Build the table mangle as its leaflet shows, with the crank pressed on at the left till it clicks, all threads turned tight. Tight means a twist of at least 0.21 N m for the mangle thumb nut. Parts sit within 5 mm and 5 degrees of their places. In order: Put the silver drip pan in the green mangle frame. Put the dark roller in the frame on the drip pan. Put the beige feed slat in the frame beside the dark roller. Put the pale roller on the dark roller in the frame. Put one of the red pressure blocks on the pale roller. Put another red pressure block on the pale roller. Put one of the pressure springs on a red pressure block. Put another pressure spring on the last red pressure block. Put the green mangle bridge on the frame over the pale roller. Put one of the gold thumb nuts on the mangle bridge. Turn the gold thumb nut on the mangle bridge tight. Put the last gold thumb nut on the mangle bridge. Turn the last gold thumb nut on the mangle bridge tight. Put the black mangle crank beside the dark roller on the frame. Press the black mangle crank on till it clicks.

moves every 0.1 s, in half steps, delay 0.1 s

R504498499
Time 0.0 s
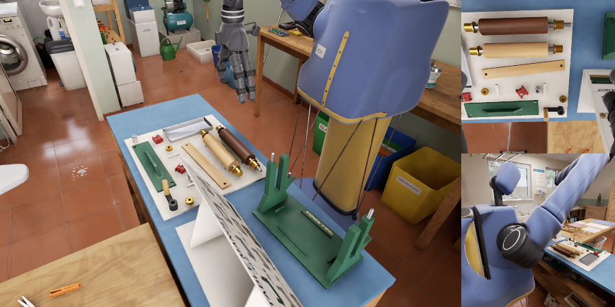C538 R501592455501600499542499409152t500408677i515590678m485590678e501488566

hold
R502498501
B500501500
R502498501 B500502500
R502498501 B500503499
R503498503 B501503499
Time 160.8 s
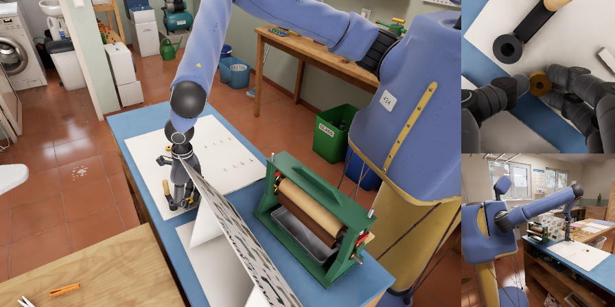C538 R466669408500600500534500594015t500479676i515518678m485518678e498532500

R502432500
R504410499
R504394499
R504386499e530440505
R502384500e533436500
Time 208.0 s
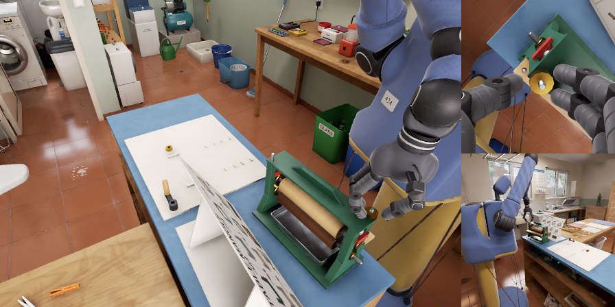C538 R579619354494600502404493527031t500472676i515526678m485526678e573467446

hold
R504500499t500501500i500499500m500498500
R504502499500502502500t500504500i500496500m500495500
hold
R502498500500502500500t500504500i500496500m500495500
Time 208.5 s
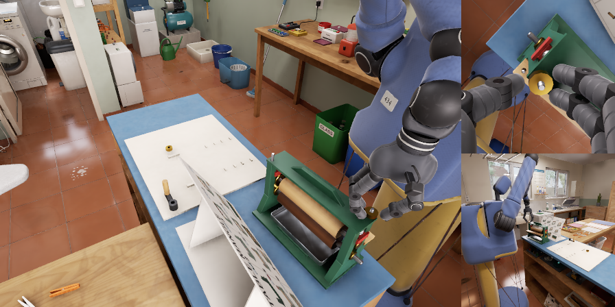C538 R579619355493600502404493528026t500474676i515524678m485523678e573467445

R502498500500506500500t500504500i500496500m500495500
R502498500500510500500t500504500i500496500m500495500
R504498499500520500500t500504500i500499500m500495500
R504498499500530500500t500503499i500497499m500497499
R502498500500536500500t500511496i500491497m500491496
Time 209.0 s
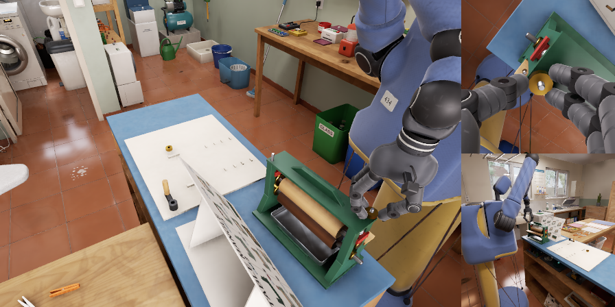C538 R579619354494600503408493539019t500479677i515521678m485519679e572468445

R502498500500536502500t500518492i500485494m500484493
R502498500500534502500t500519491i500485494m500483493
R502498500500536500500t500520492i500485495m500484494
R502498500500536500500t500519492e485508497
R502498500500536500500
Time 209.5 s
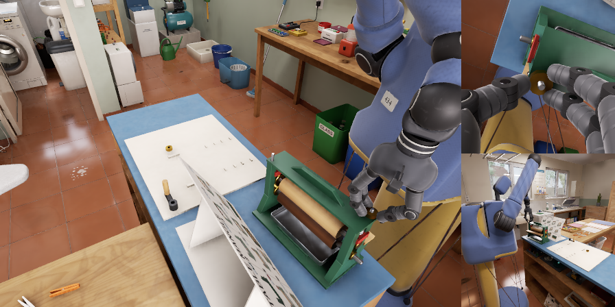C538 R579620354495600505425493566014t500481676i515519677m485516677e567471444

R502498500500536502500
R502498500500534502500
R502498500500526500500
R502498500500518500500
R502498501500514500500
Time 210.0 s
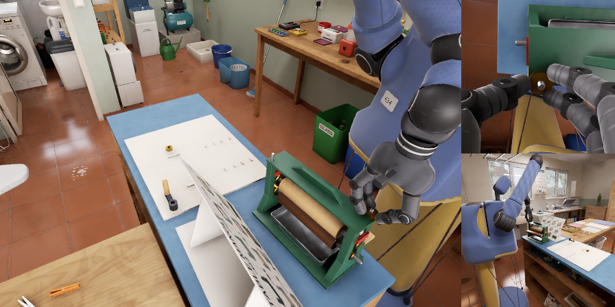C538 R578619354497600506445493583014t500481676i515519678m485516677e563473444

R502498501500514502500
R502498500500496500500
hold
hold
hold
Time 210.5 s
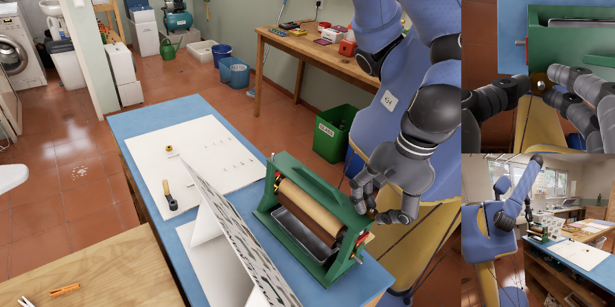C538 R578619354497600506446493584014t500481676i515519678m485516677e563473444

hold
Rt500511496i500491497m500492497
R502496500t500501500i500499500m500499500
R502494500t500499500i500501500m500501500
R502488500t500498500i500503500m500502500
R504468499500502500500t500497499i500504499m500503499
R500446502500504500500t500494500i500506500m500508500
R489424513498510500500i500505500m500508500
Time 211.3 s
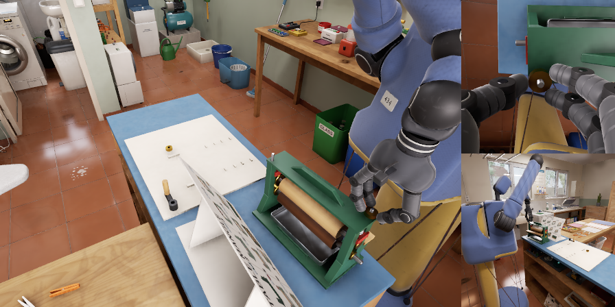C538 R578618354497600506447493584020t500478676i515522678m485519678e563472445

R474412527499518502500e512466567
R450428549499522502500e500472578
R431456564500522500500e482484580
R419482573500520500500e466496580
R417500575500518500500e464500572
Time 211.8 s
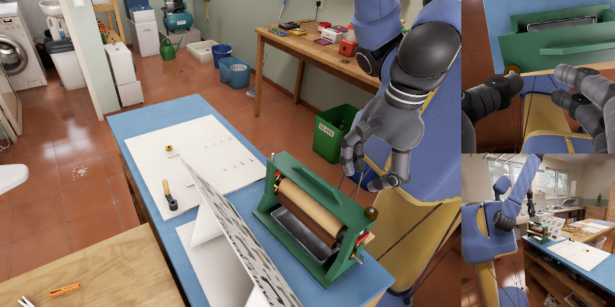C538 R571600361496600505458494591032t500472676i515527678m485527678e563465463

R417512575500518502500e463506569
R419516575500518502500e464508564
R421518573500518502500e465512562
R421518573500518502500t500499500e468512563
R419520575500520502500e468516563
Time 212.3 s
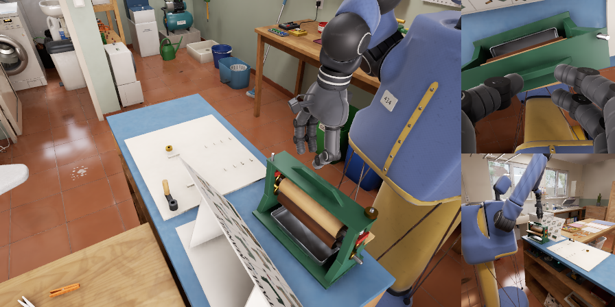C538 R546602383498600504476495597032t500472676i515527678m485527678e553467483

R419518573499520502500e469516561
R419520573499520502500e471516560
R421520573500520502500
R421518573500522502500
R421518573500522502500e447546570
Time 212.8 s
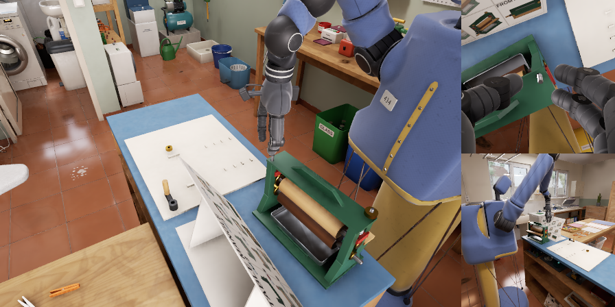C538 R523608403499600503494497600033t500471676i515527678m485527678e545471500

R419518573499522502500e448550574
R417520575500520502500e448556574
R419518573500520502500e451556571
R420518571500522502500e447566572
R420516571500522502500e453566571
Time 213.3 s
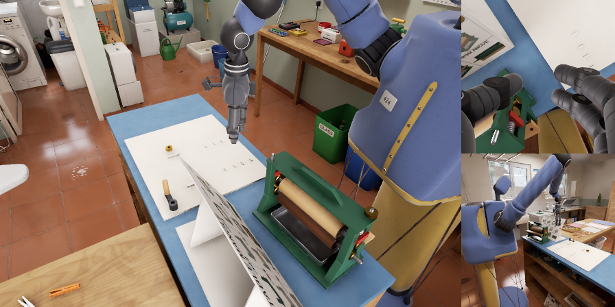C538 R501614423500600502513498599033t500471676i515527678m485527678e532484520

R421518573500520502500e464560564
R418518571500520502500e466564564
R420518571500520502500e470560556
R418518571500520502500e480546546
R418516571501520504500e488532538
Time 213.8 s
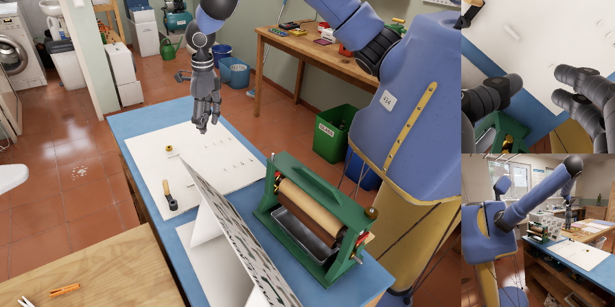C538 R481619441500600501531499595033t500471676i515527678m485527678e523500538

R418518571500518502500e489530533
R418520571500518502500e491530529
R418524571500518502500e487534524
R422532568500518502500e484536520
R425544565500518502500e478546522
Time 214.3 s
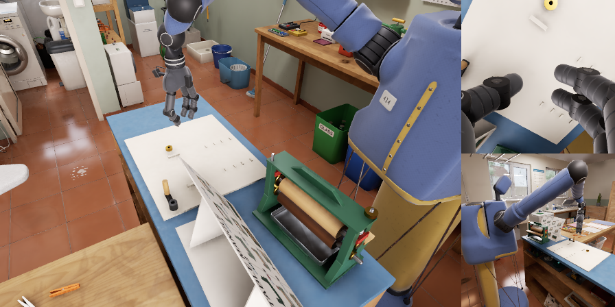C538 R457626463500600501548499588033t500471676i515527678m485527678e521508547

R432558558500518502500e466574529
R445576546500518502500e463584525
R463590534500518502500e467574516
R483582514499514502500e472564513
R496564501e475568516
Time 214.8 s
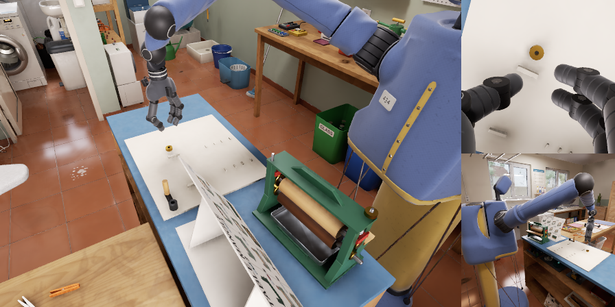C538 R440644478501600500562499579033t500471676i515527678m485527678e513524552

R501534496501502504500e482552512
hold
R503496497
hold
hold
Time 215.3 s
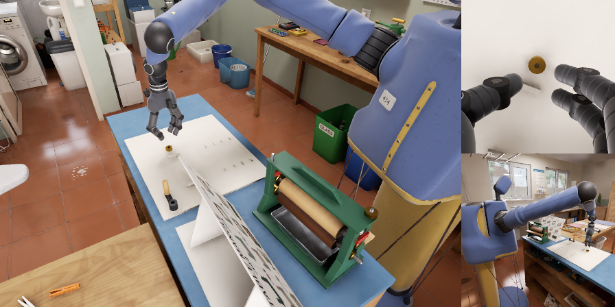C538 R439653478500600500564500576033t500471676i515527678m485527678e510533555

hold
R501496496
hold
hold
hold
R500514498
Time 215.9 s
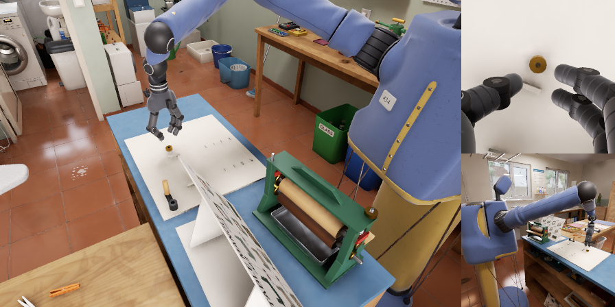C538 R439653478500600500564500577033t500471676i515527678m485527678e510533555

R496534499
R496548499
R498548499498498500500
R501544498
R501536498500500500500e488536501
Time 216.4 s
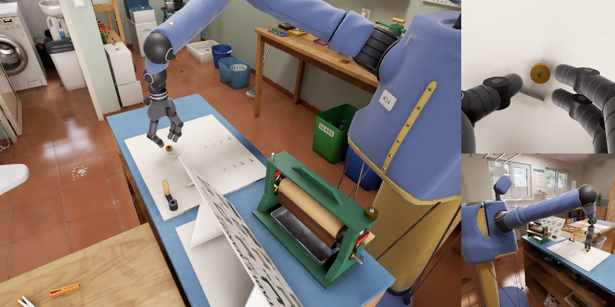C538 R438663478500600500564500577033t500471676i515527678m485527678e508538554

R503526497e488538503
R504518499e491536506
R502508500
hold
hold
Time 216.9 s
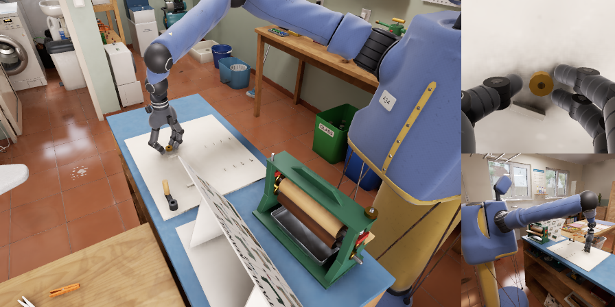C538 R438670478500600500564500577032t500472676i515527678m485527678e506545555

R504498499
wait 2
Rt500504500i500495500m500496500
hold
Rt500504500m500496500
Rt500504500i500495500m500496500
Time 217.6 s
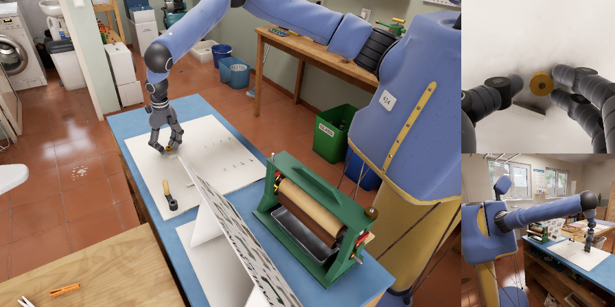C538 R438670478500600500564500577028t500474676i515524678m485524678e506545555

Rt500504500i500495500m500496500
Rt500504500i500495500m500496500
Rt500504500i500495500m500496500
Rt500499500i500501500m500495500
Rt500504499i500497499m500498499
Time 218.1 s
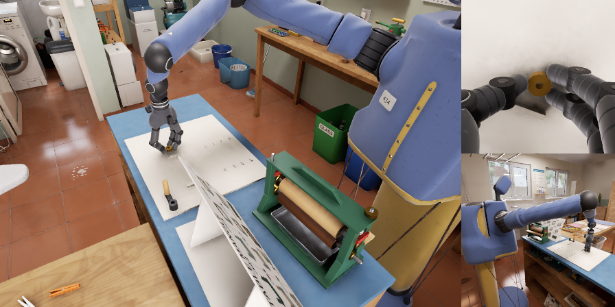C538 R438669478500600500564500577019t500477677i515518678m485519678e506545555

Rt500511496i500492497m500493497
Rt500518493i500486495m500488495
Rt500519492i500486494m500487494
R502488500i500486495m500486495
R504470499
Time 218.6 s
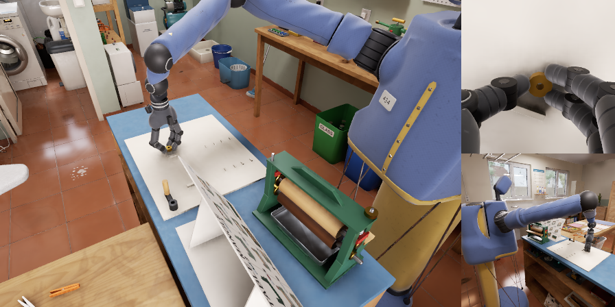C538 R438670478500600500564500577015t500480676i515517678m485518677e506545555

R503444497500496500500m500486495
R503420497500490500500
R512402491500478500500
R526394479500462500500e519442493
R541398465502450500500e520438487
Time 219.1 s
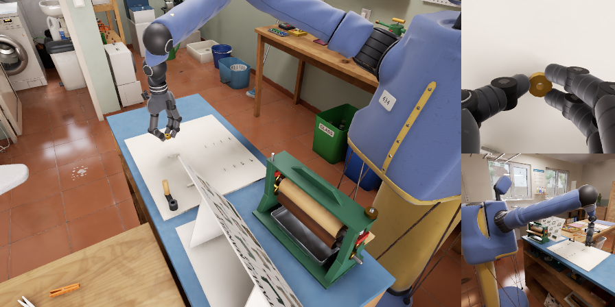C538 R439652477500600499555501584015t500480676i515516678m485518677e509538556

R555408454502446500500e519442483
R565422445501448498500e516450482
R572430442501450498500e514454480
R577440436501452498500e513458478
R583446433500452498500e510462475
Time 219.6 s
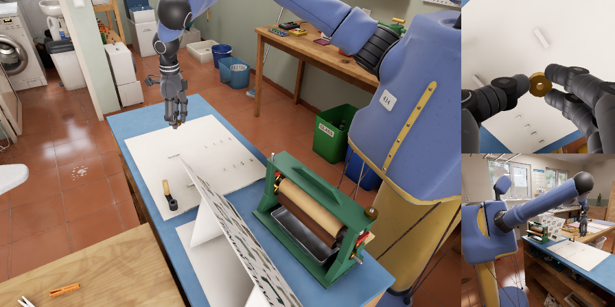C538 R455631464499600500511500599015t500480676i515516678m485518677e515522553

R585450432500450498500e512458472
R583452433500448498500e524434461
R583454433500446498500e527432457
R583454433500444498500e521448460
R581454433500446498500e516462463
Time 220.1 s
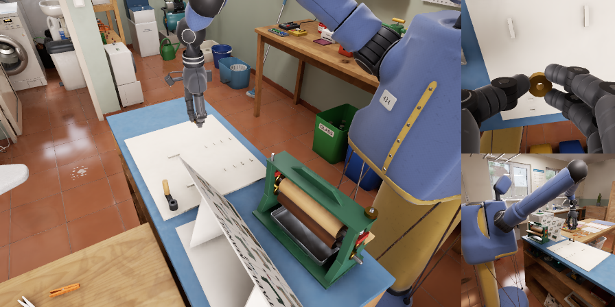C538 R476618447499600500464499593015t500480676i515516678m485518677e520506544

R579456434500446498500e513464462
R579454434500446498500e515464461
R583454433500444498500e517462459
R583454433500446498500
R584454430501446498500
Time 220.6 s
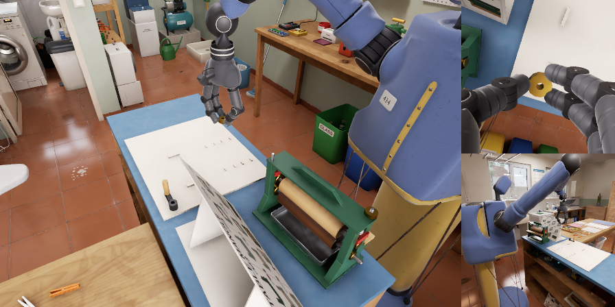C538 R496607430499600500424499565015t500480676i515516678m485518677e526495534

R584452430501448498500
R586452428500450498500e523462451
R584456430500452498500e524466453
R586462430500454498500e522470447
R579486434499454496500e510480448
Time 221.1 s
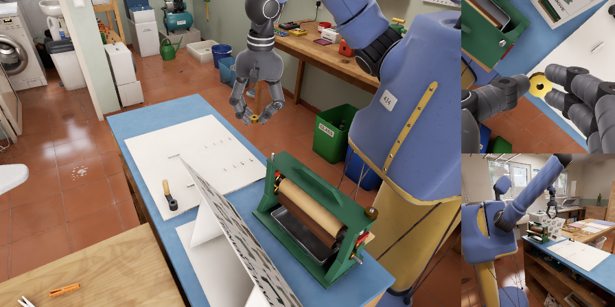C538 R518595412499600501403499524015t500480676i515516678m485518677e533483520

R565516445499450496500e497494453
R541542464500458498500
R519554483500476498500
R507544494500490498500
R504524499
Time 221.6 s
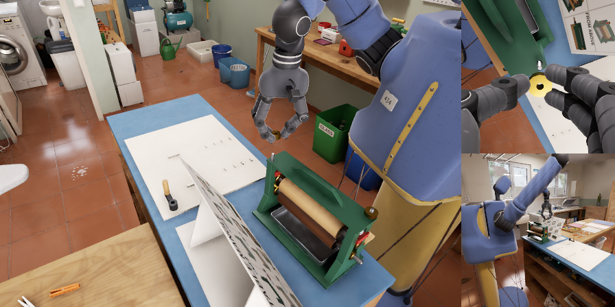C538 R530601402499600501400500492015t500480676i515516678m485518677e533482508

R504504499498500500500
hold
hold
hold
hold
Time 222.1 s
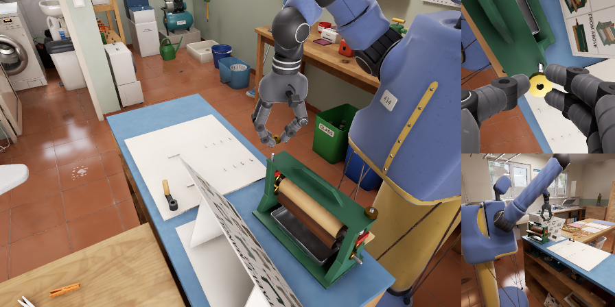C538 R530605403500600500400500491015t500480676i515516678m485518677e531484508

R501498498
hold
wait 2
R504504499
R502508500
R501510498
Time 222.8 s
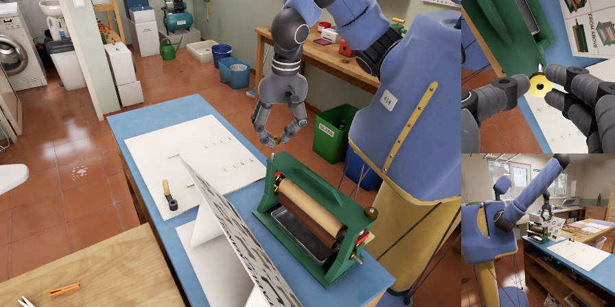C538 R530605403500600500400500491015t500480676i515516678m485518677e530484508

R501510498
R504510499
R504508499
R502508500
R502510500
